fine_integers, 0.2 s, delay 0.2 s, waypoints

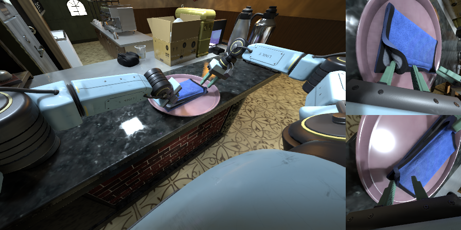R 451 -521 1063, 39 32 -87, 38 80 47, 40. L 455 -307 1056, 38 -56 -74, -5 -81 59, 39. Camera 87 -47 1398, 58 -40 -71, -57 -82 0
45111,-52062,106295,6826,26854,6023,4016,45468,-30737,105594,24627,984,4996,3891

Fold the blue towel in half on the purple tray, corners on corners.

44727,-52315,107619,6896,26768,6126,4016,45143,-30504,106994,24562,944,5053,3890
